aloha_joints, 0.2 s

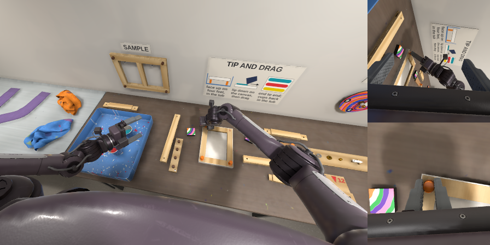R joints 50 9 -67 48 -41 -38 -99, 627 -23 45, 37 11 -92, 26 -96 -1, 17. L joints 52 85 -117 109 41 15 154, 444 288 202, 79 -55 -26, 21 -15 97, 110. Torso joints 905. Base. Camera 127 17 765, 56 11 -82, 19 -98 0
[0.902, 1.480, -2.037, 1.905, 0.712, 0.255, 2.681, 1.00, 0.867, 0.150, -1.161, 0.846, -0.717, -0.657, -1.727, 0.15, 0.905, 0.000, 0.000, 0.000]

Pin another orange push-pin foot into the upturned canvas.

[0.903, 1.478, -2.036, 1.902, 0.710, 0.254, 2.683, 1.00, 0.865, 0.130, -1.176, 0.799, -0.688, -0.637, -1.747, 0.00, 0.905, 0.000, 0.000, 0.000]
